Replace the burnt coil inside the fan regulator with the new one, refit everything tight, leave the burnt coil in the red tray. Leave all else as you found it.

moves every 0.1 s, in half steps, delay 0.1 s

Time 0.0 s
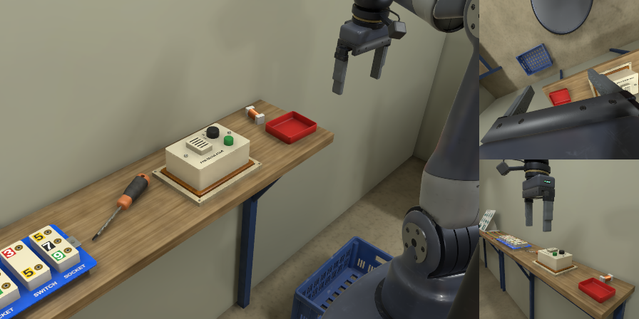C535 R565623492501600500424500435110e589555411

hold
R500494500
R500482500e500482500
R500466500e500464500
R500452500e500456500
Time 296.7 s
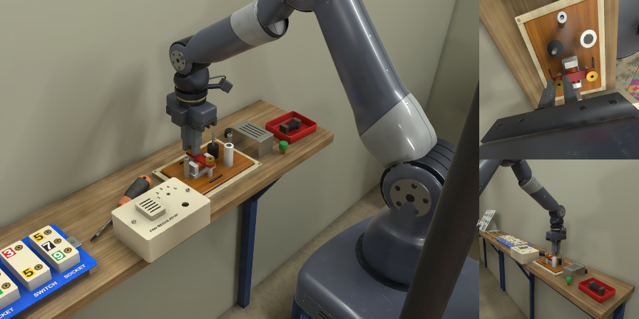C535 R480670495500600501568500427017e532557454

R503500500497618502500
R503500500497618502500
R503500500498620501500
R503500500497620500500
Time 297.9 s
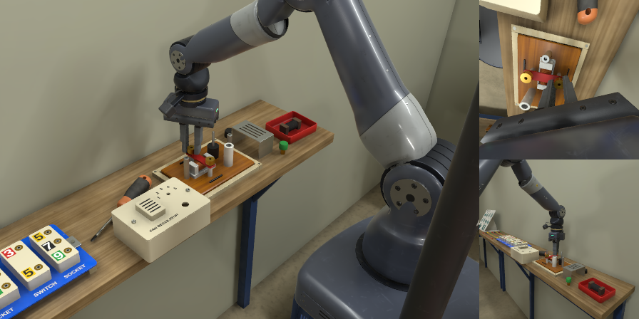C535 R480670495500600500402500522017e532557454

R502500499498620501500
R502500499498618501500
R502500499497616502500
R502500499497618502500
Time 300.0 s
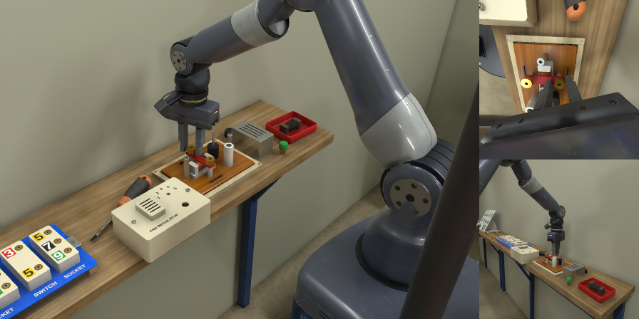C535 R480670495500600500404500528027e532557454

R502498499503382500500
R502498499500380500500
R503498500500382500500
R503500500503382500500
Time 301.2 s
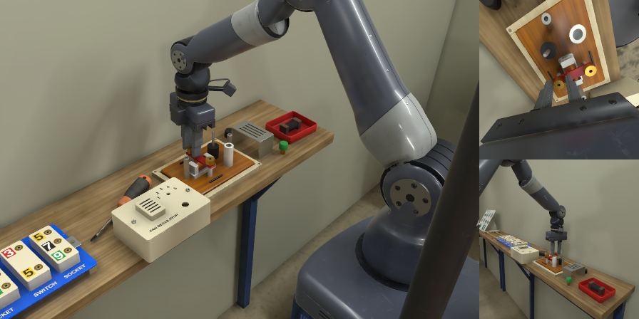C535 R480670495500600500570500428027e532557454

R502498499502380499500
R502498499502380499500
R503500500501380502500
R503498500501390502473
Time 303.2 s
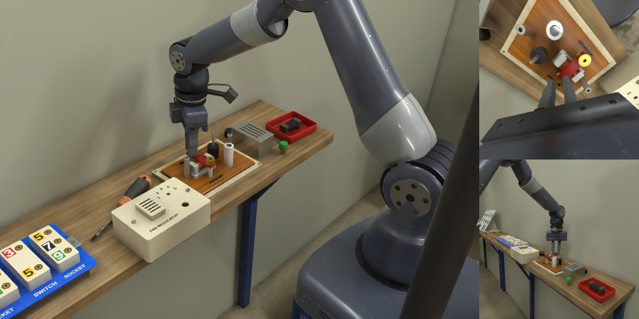C535 R480670495500600500519500402017e532557454

R503498500498618501500
R502498499497618500500
R502498499497618500500
R502498499498618501500
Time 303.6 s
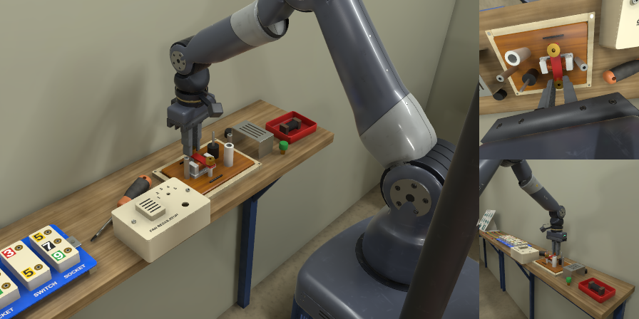C535 R480670495500600500445500416017e532557454

R502498499498616501500
R502498499497618502500
R502498499497620502500
R502498499497618502500
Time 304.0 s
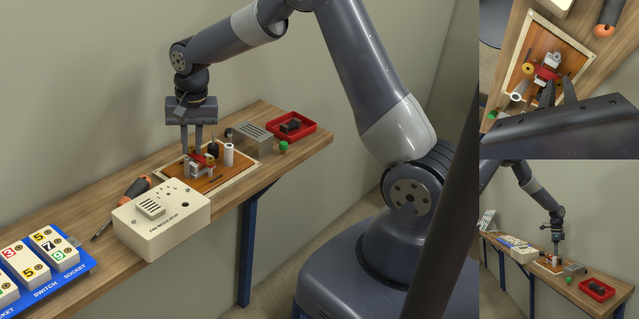C535 R480670495500600500400500500017e532557454

R502498499498616501500
R502498499498618501500
R502498499498618501500
R502498499498620501500
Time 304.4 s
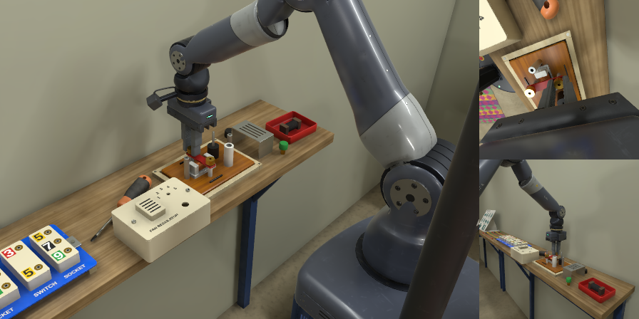C535 R480670495500600500436500577017e532557454

R502498499498612501500
R502498499500500500500
hold
hold
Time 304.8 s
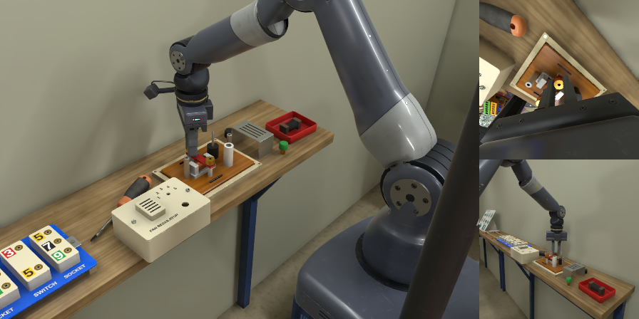C535 R480670495500600500466500594017e532557454

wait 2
R504498499500500500500
R503498500500512500500
R503498500500528500500
R503498500500536500500
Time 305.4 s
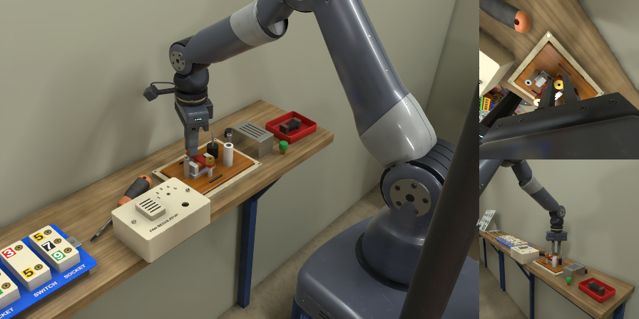C535 R480670495500600500467500594017e532557454

R503498498500540500500
R503498498500540500500
R503498498500536500500
R503498498500524500500
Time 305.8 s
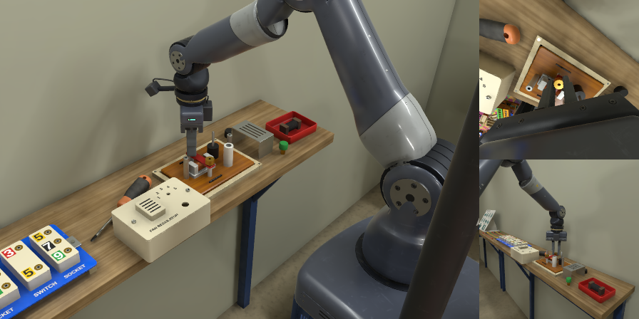C535 R480670495500600500492500600018e532557454

hold
R502498499498506501500
hold
hold
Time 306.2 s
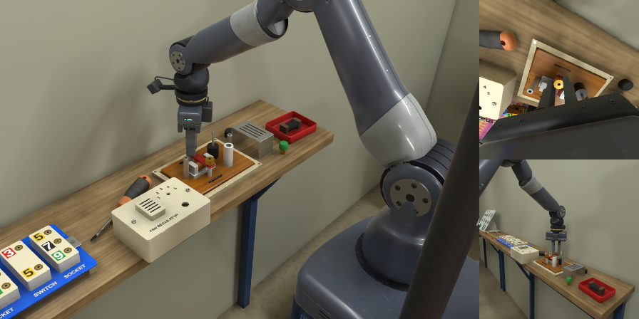C535 R480670495500600500502500600018e532557454

R502498499500502500512
hold
hold
hold
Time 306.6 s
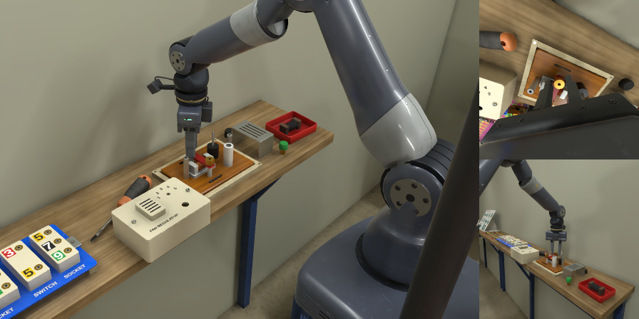C535 R480670495501600500502500600030e531557454

hold
hold
R503480500
R504462499501500502540
R507450502501498502540
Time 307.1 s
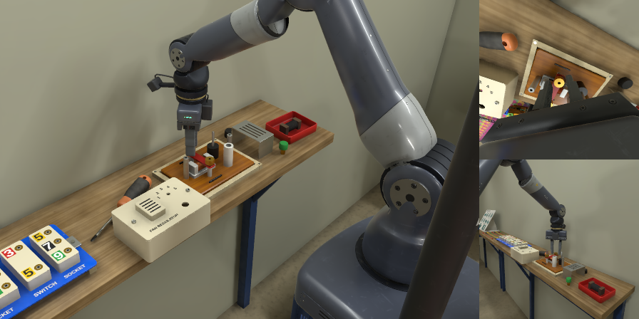C535 R480668495500600500503500600030e532557454

R515452506500492500540
R530460522500478500540
R550474537500466500540
R568490551500454500540
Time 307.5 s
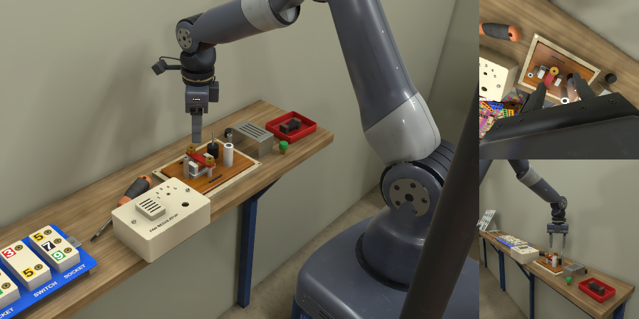C535 R485659498500600501492499600061e537552452

R577502559500446500540
R581514561502442499535
R581522561502442499500
R574524556502448499500
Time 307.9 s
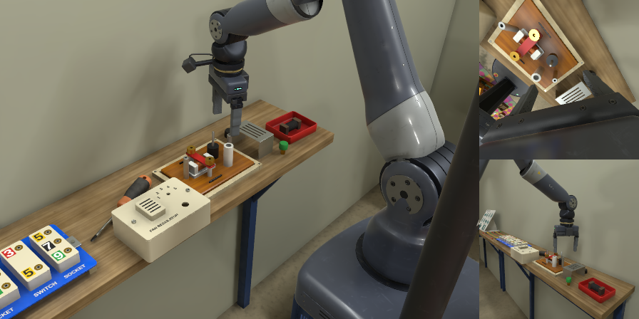C535 R501660511500600500453500588097e544551457

R565522551500454500500
R550516537500464500500
R533510522502476499500
R520506512502486499500
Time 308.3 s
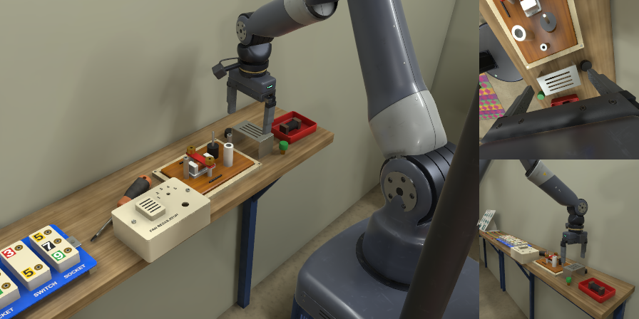C535 R513664520500600500429500570110e549553464

R511502507500492500500
R505500503
hold
hold
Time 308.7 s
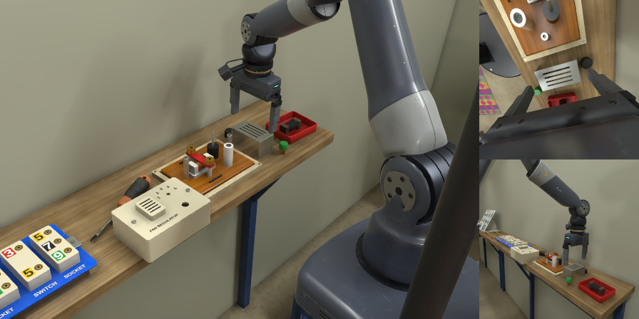C535 R515665522500600500425500566110e550554465

hold
R504514499
R506530498
R504538499
R502538499502500499500
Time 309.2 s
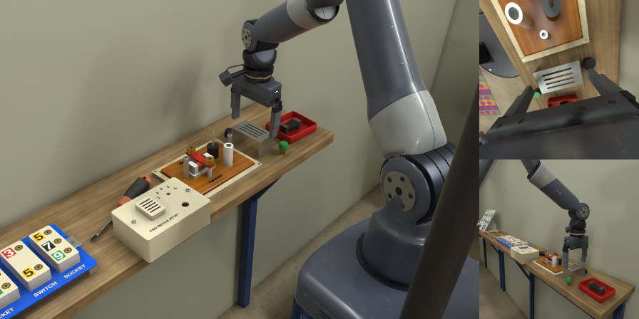C535 R516670521500600500425500567110e549555466

R502530499
R502520499
hold
hold
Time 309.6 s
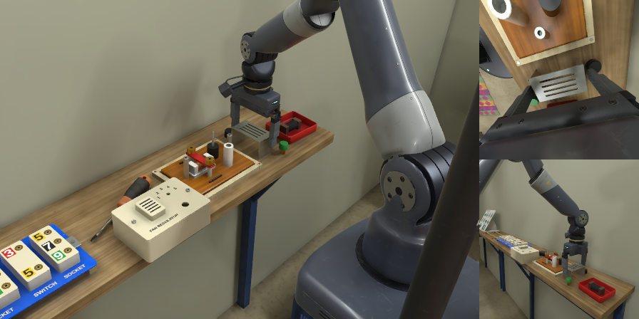C535 R516676521500600500425500566110e548558469

R502498499500500500460
R502500499500500500460
R500500500500500500460
R500500500500500500460
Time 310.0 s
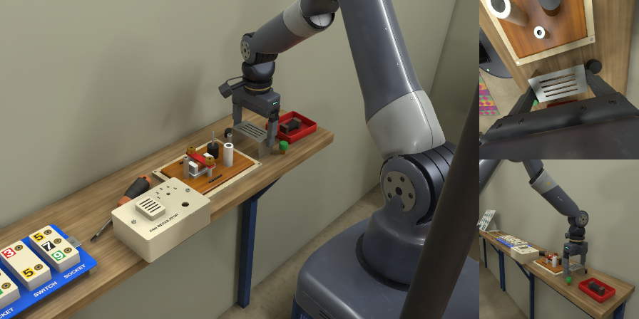C535 R516676522501600500425500566093e547558469

R502498499501500502490
R502498499501500502490
R502498499500500500490
hold
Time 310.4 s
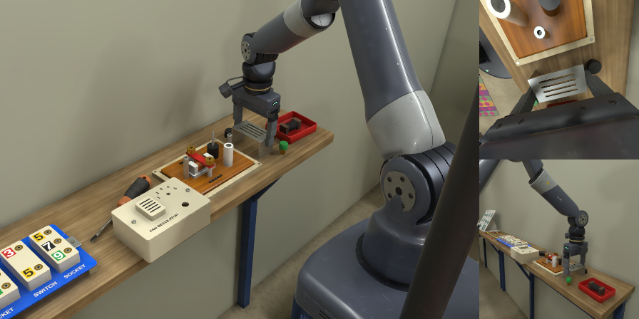C535 R516676522500600501425500566092e548558469

hold
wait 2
R500478497
R498454494
R486430483
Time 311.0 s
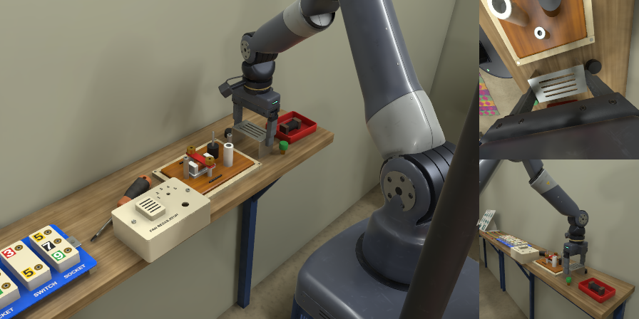C535 R516674521500600500425500566092e548557468

R478418472
R470418465
R468432462
R457448452
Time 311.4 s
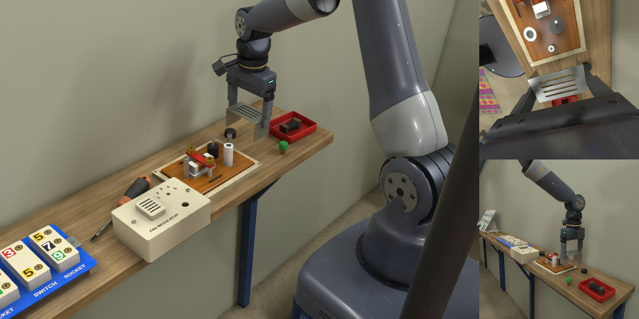C535 R512660517500600501425500567092e550550459

R449464441498502501500
R439478431
R434490425
R436510428500500500500
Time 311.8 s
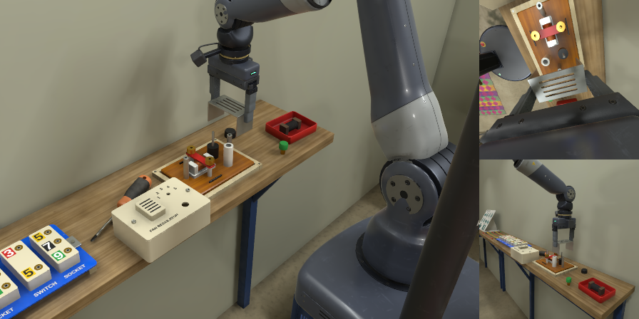C535 R500650505500600501426500567092e548547451

R446528438
R462538458
R477534474
R489524486
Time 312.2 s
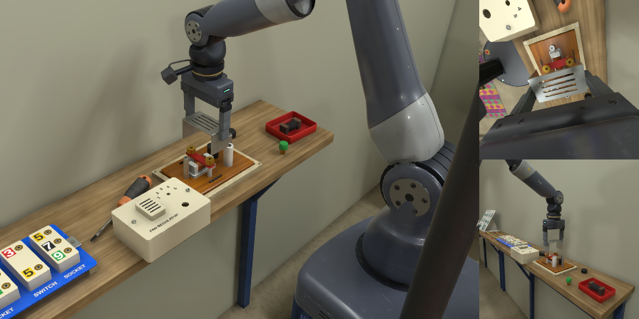C535 R488655492501600501426500567092e542548447

R495512494
R500504497
R502500499
hold
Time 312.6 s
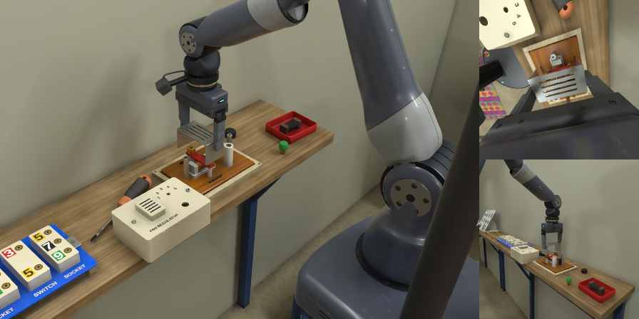C535 R486659490500600501426500567092e540549448

hold
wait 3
R504516502
R504536505
R504546505
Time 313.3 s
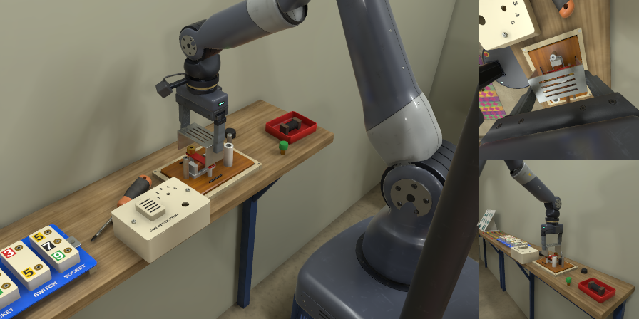C535 R486661490500600501426500567092e539550448

R503544500
R502532499
R502520499
R503508500
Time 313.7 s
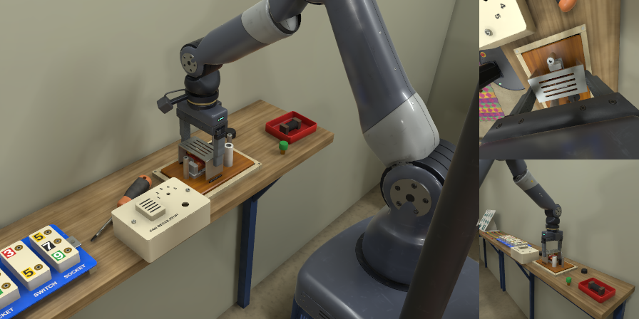C535 R486669491500600501426500567092e535553451

hold
hold
hold
R502500499
R502506499
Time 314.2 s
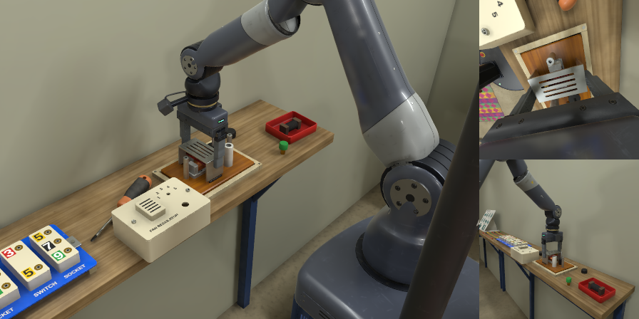C535 R486670491500600501426500567092e535554452

R502510499
R501510502
R501516502
R503520500
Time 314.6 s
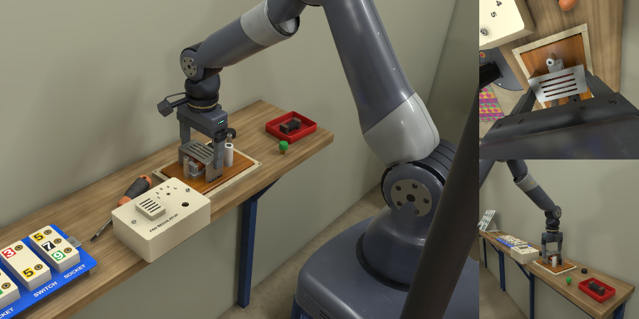C535 R486671491500600500426500567092e534554452

R503524500
R503530500
R503534500
R503538500
